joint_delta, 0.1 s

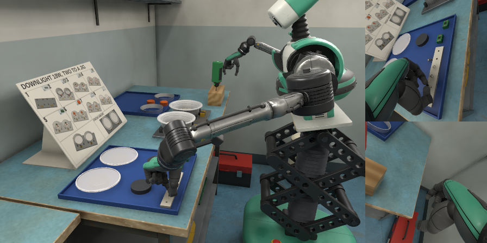R joints 141 124 -108 122 -106 75 -172, 383 -518 899, 1 -1 -100, 99 -17 1, 35, tips 15 13 125, 15 81 125, 6 43 74, -10 40 66, -22 39 59. L joints 120 86 -122 56 138 -75 -90, 441 612 803, -1 0 -100, -65 76 1, 0, tips 17 -36 107, 19 -54 109, 6 -45 64, -10 -42 58, -21 -41 52. Torso joints 158. Base. Camera 263 1178 1229, 22 -91 -36, -97 -24 0

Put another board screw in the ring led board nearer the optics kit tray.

R500500500500500500500501t501499500i501499500m500500500r500501499l500500500 L507503507504488493509500t501496498i501505497m500500500r500500500l500500500
